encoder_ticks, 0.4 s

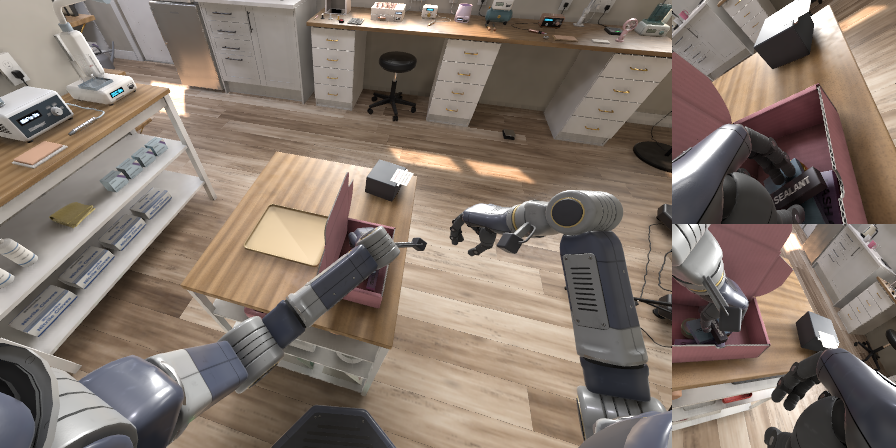R joints 61 42 -54 100 55 -87 -23, 492 -264 1004, 0 0 -100, 82 58 0, 24, tips 15 27 124, 24 66 126, 6 67 125, -10 40 66, -21 39 60. L joints -22 34 -27 64 -16 -73 58, 547 -56 852, 0 0 -100, -99 -15 0, 28, tips 15 -26 124, 23 -69 126, 7 -68 125, -10 -40 64, -22 -40 58. Torso joints 653. Base. Head 4 50. Camera 111 4 1510, 64 5 -77, 7 -100 0
2739,2528,1435,3185,2677,1054,1783,24,15,27,124,24,66,126,6,67,125,-10,40,66,-21,39,60,1801,2439,1735,2772,1868,1212,2707,28,15,-26,124,23,-69,126,7,-68,125,-10,-40,64,-22,-40,58,653,0,0,2048,2093,2616

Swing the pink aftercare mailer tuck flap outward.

2739,2528,1434,3185,2677,1054,1783,24,15,27,124,24,66,126,6,67,125,-10,40,65,-21,39,60,1802,2444,1738,2790,1872,1192,2697,28,15,-25,124,23,-68,126,7,-69,125,-10,-40,66,-21,-39,59,653,0,0,2048,2092,2617
